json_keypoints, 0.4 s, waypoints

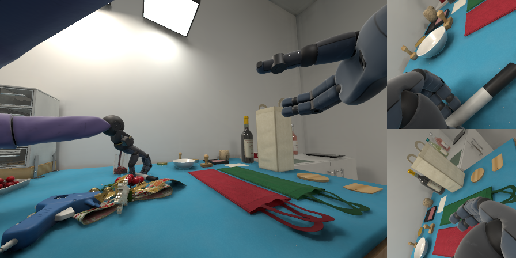R 503 -18 224, 47 88 -7, 79 -45 -40, 83, tips 17 -11 104, 26 92 107, 7 92 107. L 661 418 16, -1 2 -100, -98 19 1, 21, tips 16 -21 105, 26 -58 106, 7 -58 106. Camera 271 34 145, 92 37 8, 38 -93 0
{"right": {"points": [446.8, -124.1, 231.9, 462.3, 4.9, 244.3, 543.8, -41.7, 203.0], "thumb": [16.7, -10.8, 104.2], "index": [26.3, 91.7, 106.6], "middle": [7.2, 91.7, 106.6]}, "left": {"points": [662.3, 416.5, 135.7, 640.8, 422.3, 16.0, 681.2, 414.4, 15.4], "thumb": [16.4, -21.5, 105.2], "index": [26.3, -58.3, 106.5], "middle": [7.2, -58.3, 106.5]}}

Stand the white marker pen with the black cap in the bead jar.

{"right": {"points": [446.8, -124.6, 231.8, 462.3, 4.4, 244.2, 543.9, -42.2, 203.0]}, "left": {"points": [661.8, 414.8, 135.3, 645.9, 420.9, 15.6, 675.9, 415.1, 15.2], "thumb": [16.3, -23.0, 105.2], "index": [26.3, -53.3, 106.6], "middle": [7.2, -50.3, 106.6]}}
